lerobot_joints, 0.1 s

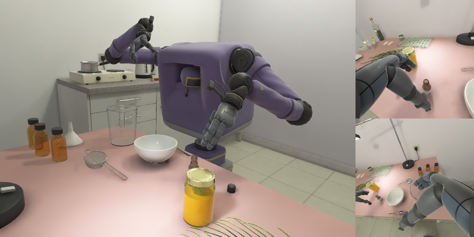R joints 93 32 -53 132 71 -90 128, 412 -25 348, -3 77 -63, 94 -20 -28, 83, tips 17 -11 104, 26 92 107, 7 92 107. L joints 16 57 2 121 39 -78 76, 516 414 136, 32 -35 -88, -74 -68 0, 83, tips 17 10 104, 26 -91 107, 7 -91 107. Torso joints 304. Camera 1056 843 385, -67 -69 -28, -72 69 4
{"right_j1.pos": 92.9, "right_j2.pos": 32.3, "right_j3.pos": -52.8, "right_j4.pos": 131.6, "right_j5.pos": 71.3, "right_j6.pos": -90.0, "right_j7.pos": 128.1, "right_grip.pos": 100, "right_thumb_x.pos": 16.7, "right_thumb_y.pos": -10.8, "right_thumb_z.pos": 104.2, "right_index_x.pos": 26.3, "right_index_y.pos": 91.7, "right_index_z.pos": 106.6, "right_middle_x.pos": 7.2, "right_middle_y.pos": 91.7, "right_middle_z.pos": 106.6, "left_j1.pos": 16.3, "left_j2.pos": 57.0, "left_j3.pos": 1.6, "left_j4.pos": 120.6, "left_j5.pos": 39.1, "left_j6.pos": -77.5, "left_j7.pos": 76.3, "left_grip.pos": 100, "left_thumb_x.pos": 16.8, "left_thumb_y.pos": 10.2, "left_thumb_z.pos": 104.4, "left_index_x.pos": 26.3, "left_index_y.pos": -91.0, "left_index_z.pos": 106.6, "left_middle_x.pos": 7.2, "left_middle_y.pos": -91.0, "left_middle_z.pos": 106.6, "t1.pos": 304.1}

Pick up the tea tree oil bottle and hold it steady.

{"right_j1.pos": 92.9, "right_j2.pos": 32.3, "right_j3.pos": -52.8, "right_j4.pos": 131.6, "right_j5.pos": 71.3, "right_j6.pos": -90.0, "right_j7.pos": 128.0, "right_grip.pos": 100, "right_thumb_x.pos": 16.7, "right_thumb_y.pos": -10.8, "right_thumb_z.pos": 104.2, "right_index_x.pos": 26.3, "right_index_y.pos": 91.7, "right_index_z.pos": 106.6, "right_middle_x.pos": 7.2, "right_middle_y.pos": 91.7, "right_middle_z.pos": 106.6, "left_j1.pos": 17.4, "left_j2.pos": 55.4, "left_j3.pos": -0.9, "left_j4.pos": 118.6, "left_j5.pos": 37.0, "left_j6.pos": -76.1, "left_j7.pos": 75.9, "left_grip.pos": 77, "left_thumb_x.pos": 16.8, "left_thumb_y.pos": -0.2, "left_thumb_z.pos": 105.2, "left_index_x.pos": 26.3, "left_index_y.pos": -79.8, "left_index_z.pos": 106.6, "left_middle_x.pos": 7.2, "left_middle_y.pos": -79.8, "left_middle_z.pos": 106.6, "t1.pos": 304.1}
